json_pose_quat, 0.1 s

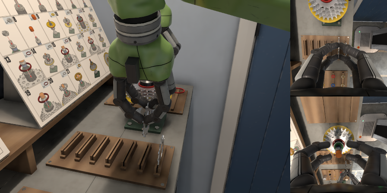R 515 -79 138, 0 0 -100, -100 0 0, 36, tips 18 -26 131, 18 26 131, -18 26 131, -18 -26 130. L 482 75 108, 0 -35 -94, -100 1 0, 0, tips 19 6 146, 18 -6 146, -18 -6 146, -18 6 146. Base. Camera 397 435 300, 22 -89 -41, -97 -24 2
{"right": {"position": [0.515, -0.079, 0.138], "rotation": [0.001, -0.706, 0.708, -0.002], "gripper": 0.036, "thumb": [0.018, -0.026, 0.131], "index": [0.018, 0.026, 0.131], "middle": [-0.018, 0.026, 0.131], "ring": [-0.018, -0.026, 0.130]}, "left": {"position": [0.482, 0.075, 0.108], "rotation": [0.124, 0.694, -0.698, 0.125], "gripper": 0.000, "thumb": [0.019, 0.006, 0.146], "index": [0.018, -0.006, 0.146], "middle": [-0.018, -0.006, 0.146], "ring": [-0.018, 0.006, 0.146]}, "base": [0.000, 0.000, 0.000]}

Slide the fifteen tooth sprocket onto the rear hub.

{"right": {"position": [0.515, -0.112, 0.163], "rotation": [0.000, -0.706, 0.708, -0.001], "gripper": 0.035, "index": [0.018, 0.025, 0.131], "ring": [-0.018, -0.026, 0.131]}, "left": {"position": [0.484, 0.067, 0.134], "rotation": [0.145, 0.709, -0.679, 0.122], "thumb": [0.019, -0.014, 0.134], "index": [0.018, 0.024, 0.127], "middle": [-0.018, 0.024, 0.127], "ring": [-0.018, -0.022, 0.128]}}
